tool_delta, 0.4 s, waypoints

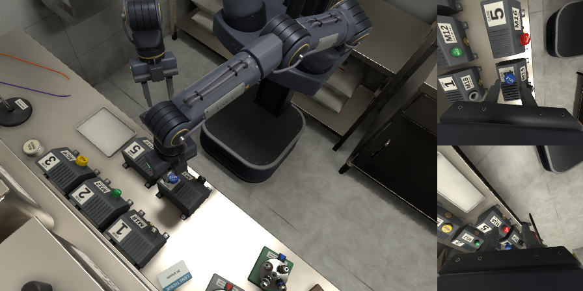R -104 675 517, 12 93 -34, 94 0 34, 50. L -56 711 317, 0 100 0, 82 0 58, 39. Camera 840, 7 87 49, 100 -8 0

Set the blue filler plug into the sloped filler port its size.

R500500500500500500500 L500499527500499500500
